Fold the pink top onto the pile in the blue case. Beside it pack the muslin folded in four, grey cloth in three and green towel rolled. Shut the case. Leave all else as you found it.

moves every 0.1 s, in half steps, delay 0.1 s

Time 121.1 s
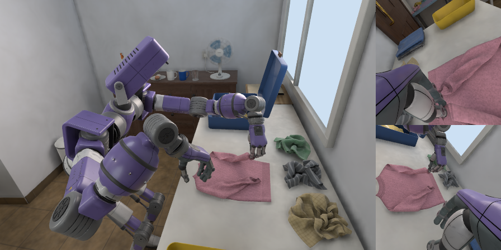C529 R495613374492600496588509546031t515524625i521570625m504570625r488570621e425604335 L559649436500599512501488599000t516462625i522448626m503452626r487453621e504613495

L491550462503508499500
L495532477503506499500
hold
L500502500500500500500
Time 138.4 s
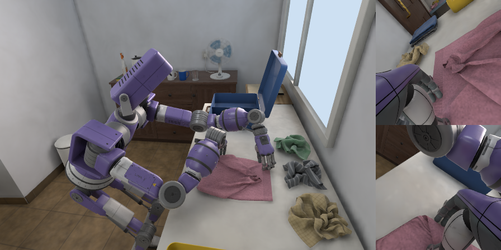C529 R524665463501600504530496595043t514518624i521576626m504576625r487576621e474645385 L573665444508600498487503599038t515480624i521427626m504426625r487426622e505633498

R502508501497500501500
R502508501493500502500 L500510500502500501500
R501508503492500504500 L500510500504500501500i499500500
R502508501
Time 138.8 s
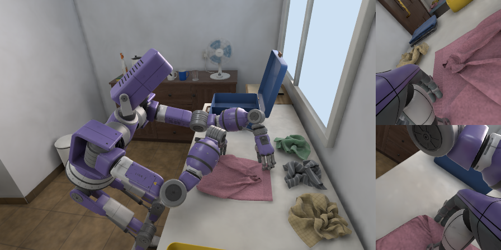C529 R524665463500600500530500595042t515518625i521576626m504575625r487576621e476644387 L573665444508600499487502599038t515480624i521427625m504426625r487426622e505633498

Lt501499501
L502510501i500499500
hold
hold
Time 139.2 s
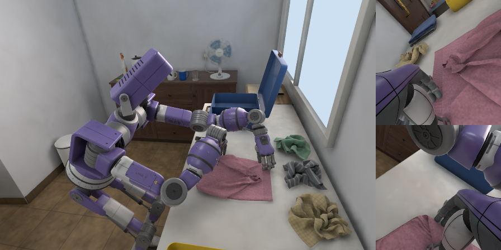C529 R524665463499600499530501595042t515518625i521576626m504575625r487576621e476643387 L573665443507600499487502599038t515480625i521427625m504426625r487426622e505632497

Rt501504500i500495500m500498501r500498500 Lt500495500i500502500m500503500r501503500
R501508498500500500500t500506500i500493500m500496501r500495500 L501510498t500493499i500504500m500505500r501505500
R499508496i500493499m500495500 Li500504500m500505500r500505500
Rt500506500i500493500m500495500r500496500 L501510496t500494499i500504500m500505500r500505500
R500508494t500506500i500494500m500495500r500496500 L501510496t500496500i501504500m500505500r500505500
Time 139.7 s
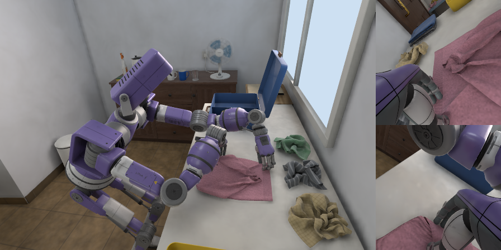C529 R524665463500600499530501595032t515522625i521569625m504571625r487571621e476644386 L573665443507600499487502599028t515474624i520430625m504431625r488432622e505632497

Rt500506500i500495500m500495500r500496500 L503510497i501504500m500505500r500505500
R500508494t500506499i500493499m500495500r500496500 L503510499t500497500i500504500m500505500r500505500
Rt500507500i500494500m500495500r500496500 L501510498t500496500i500504500m500505500r500505500
R499508496i500495500m500495500r500496500 L501510496t500495500i500504500m500505500r500505500
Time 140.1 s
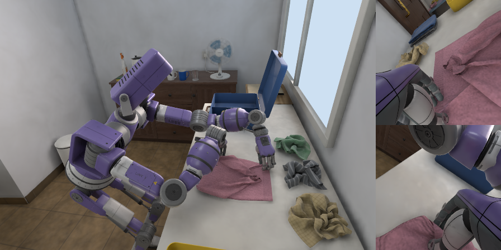C529 R523665462500600499530501595022t515527625i521562625m504565625r487567621e475644386 L573665442507600499487502599021t515472624i521434625m504437625r488437622e505632496

R499508496t500505500i500495500m500495500r500496500 L501510496t500495500i500504500m500505500r500505500
R500510494t501507499i500494500m500495500r500496500 L501510496t500495500i500504501m500505500r500505500
Rt501507499i500494500m500495500r500496500 L503510497t500494500m500505500r500505500
R499508496i500494500m500495500r500496500 L503510497t500494500i500505500m500506500r500505500
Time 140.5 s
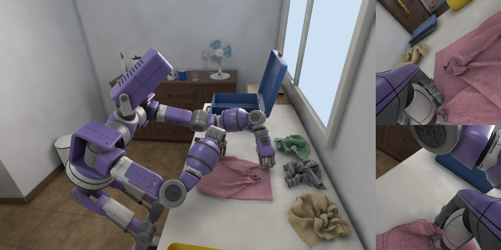C529 R523665461500600499530501595008t515533625i521554626m504558625r487561621e475644385 L573665441508600499487502599010t515467625i521440625m504444626r488444622e505631495

Rt500501500i500493499m500495500r500495500 Lt500494500i500506500m500506500r500505500
R499508496m500494500r500495500 Lt500493500m500506500r500505500
Rm500494499r500495500 Lt500491499i500506499m500506499r500505500
Ri499498499m500493499r500495500 Lt500496499i500507499
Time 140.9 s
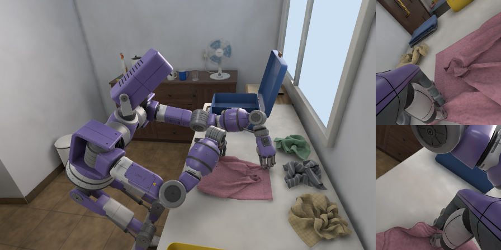C529 R523665460500600499530501595004t514533625i522551626m504553626r487556622e475644384 L573665440507600499487502599002t515464626i521445626m504449627r488451622e505630495

R501510498t501509498i499495498m500497498r500493500 Lt500493498i500505499m501503498
Rt503523492i498487495m500494496r500493500 Lt501479493i499510496m501507497
Rt505535485i497480491m501490494 Lt503465485i498517492m501511494
Rt505538481i497477488m501488493 Lt505456478i498521489m501514493
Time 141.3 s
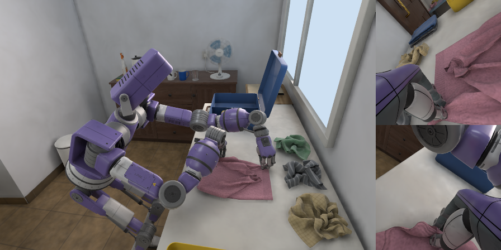C529 R523665460500600499530501595003t515534625i521551626m504552626r487550622e475644384 L573665440507600499487502599000t515464626i521448626m504450626r488453622e505630494

Lt506455478i499521489
Rt505538481m501487493 Lt506455478
Lm501515492
Ri497477488
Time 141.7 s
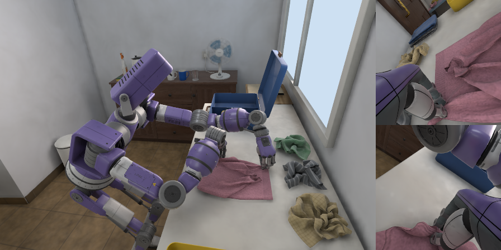C529 R523665460500600499530501595002t515535624i522551626m507552626r487549622e475644384 L574664441508600499487502599000t516462626i522446626m505449627r488453622e505630495

hold
hold
hold
R497494495506500500500 L499500497503502499500
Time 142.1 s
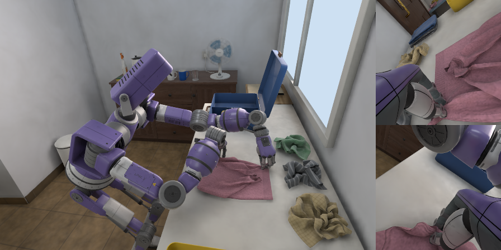C529 R523665460500600499530501595001t515535624i521551626m509552626r487549622e475644384 L573664440508600499487502599000t515462626i522446626m502450627r488453622e505630495

R495480488511500497500 L498488493505502497500
R493470481514500496500 L498478487506502495500
R491466481514500496500 L495472484506502494500
R492472479514500496500 L495476482506504494500m503510493
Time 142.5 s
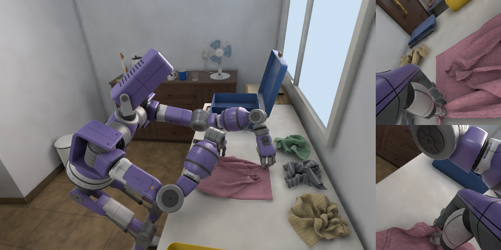C529 R522660457502600508530492595002t515535624i521551626m509552626r487549622e472645380 L573661438511599503489498599000t516457625i523445627m503457624r488453622e505629493

R490476478514500496500 L495480482506504494500t504462479m502507495
R491482474514500496500 L496486480506502494500
R489488474514500496500 L495492477506502494500
R491496476513500498500 L496498480506504494500
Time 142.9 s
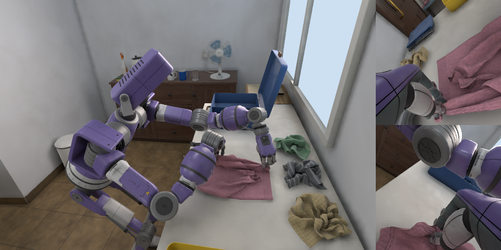C529 R520656453506598518530481594002t515535624i521551626m509553626r487549623e468647374 L572658434515599507491494599000t516456625i523444627m504457623r488453622e505627491

R491504476511500497500 L495504482506504495500
R490512478514500496500 L495508482504504495500
R491516481514500496500 L497514482504502493500
R493522483514500496500 L496520486506502494500
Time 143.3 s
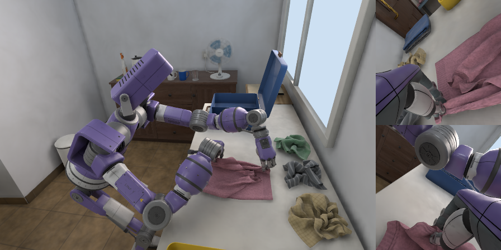C529 R518657448508596527529472591001t515535624i521551626m509553626r487549623e461652370 L571659431519598510493491599000t516456625i523444627m504457623r488453622e504628489

R493524487511500497500 L497522491506504494500
R496518492509500499500 L498514493
R501498498500500500500 L501494503499498502500
L503490505
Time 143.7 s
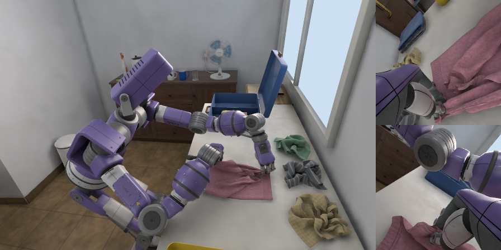C529 R518658447509595530529469590001t515535624i521551626m509553626r487549623e459654369 L570662429522597512494489599000t516456625i523444627m504457623r488453622e504630488

R500500500
hold
hold
hold
Re500484485
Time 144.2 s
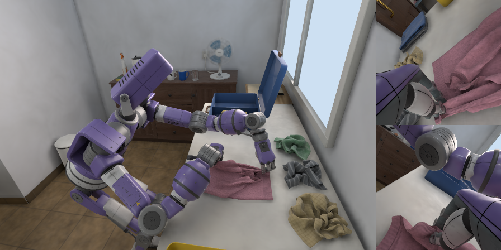C529 R518658447509595530529469590001t515535624i521551626m509553626r487549623e459654369 L571661430521597512493489599000t516456625i523444627m504457623r488453622e504629488

Re502458467
Re504438455
R500500500e505434458
Re504434461
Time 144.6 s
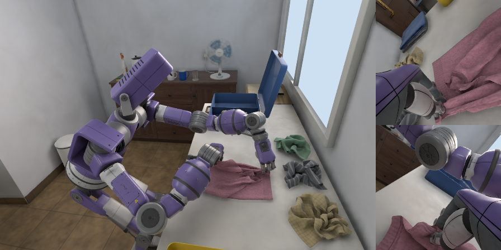C529 R518658447509595530529469591001t515535624i521551626m509553626r487549623e459646363 L571660430521597512493489599000t516456625i523444627m504457623r488453622e504629488

Re504430468
Re504432474
Re506432481
Re505434485
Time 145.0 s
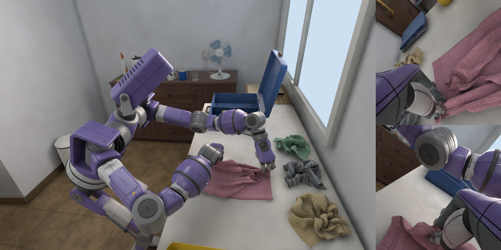C529 R518659447509595530529469591001t515535624i521551626m509553626r487549623e461629355 L571661430521597512493489599000t516456625i523444627m504457623r488453622e504629488

Re507434492
Re504434493
Re505444497
hold
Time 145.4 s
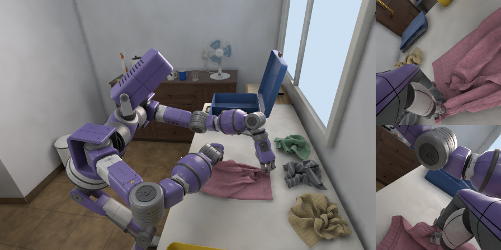C529 R518658447510595530529469590001t515535624i521551626m509553626r487549623e462615354 L571661430521597512493489599000t516456625i523444627m504457623r488453622e504629488

hold
hold
hold
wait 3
R501502503493500502500 L501502503496500501500
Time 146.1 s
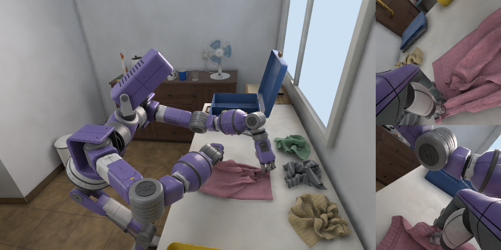C529 R518658447509595530529469591001t515535624i521551626m509553626r487549623e462615354 L571660430521597512493489599000t516456625i523444627m504457623r488453622e504629488

R503506505484500505500 L501504504491502503500
R503508509475500507500e528456530 L501506509486502504500
R505510512472500510500e532448537 L501508509484502505500
R505510510470500509500e533454542 L500508508483500507500
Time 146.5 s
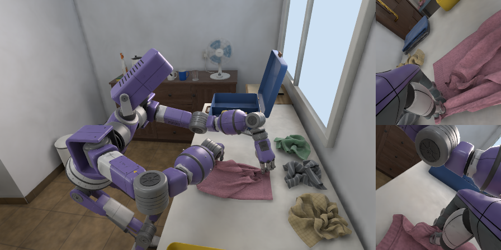C529 R519660448506598518530482594001t515535624i521551626m509553626r487549623e465610357 L571661431519598505494496600000t516456625i523443627m504457623r488453622e504631490

R505510510470500509500 L500508508485500508500
R504508508475500507500 L502506507488502505500
R502506507481500507500 L500506506491502503500
R501504503489500503500
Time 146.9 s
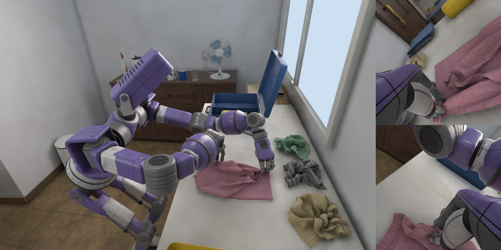C529 R519662449499600498530502595001t515535625i521550626m509552626r487549623e472602366 L571663432514599495495506600000t516456625i523443627m504457623r488453622e504633492

hold
R500500500
hold
hold
hold
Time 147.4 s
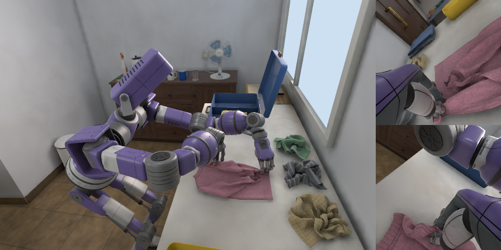C529 R520662450499600495530505595001t515535625i521550626m509552626r487548622e473601368 L570663432514599493495507600000t516456625i523443627m504457623r488453622e504634493

hold
R498502499
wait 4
R501500498t504534485i498480491m496489494r500500499 L501502498t503468483i496524489m501504497r500498500
R499500496t502517493i499495497m496499498r500508500 L501502496t501488493i498508496m500493501r499490501
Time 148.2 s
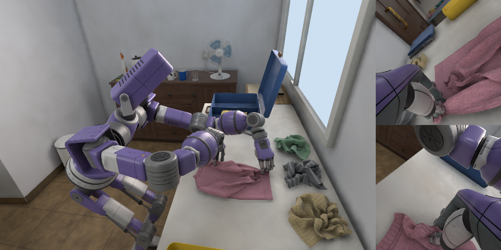C529 R519662449499600495530505595002t515535625i521550626m509552626r487548622e473601368 L570663432514599493495507600000t516456625i523443627m504457623r488453622e504634493

R499500496t500497499i500512501m497511500r500515500 L502500494t499511499i498494498m500484501r500485500
R497500495t501490500i500516501m499515500r500516500 L500500494t498520500i498486499m499480502r500484500
R497500495t501487501i500519500m499514499r501510499 L500500494t498523501i498489498m499483501r501491499
R500500494t500491501i500509499m499507500r501507499 L500502494t499514501i499494500m500488501r500492500
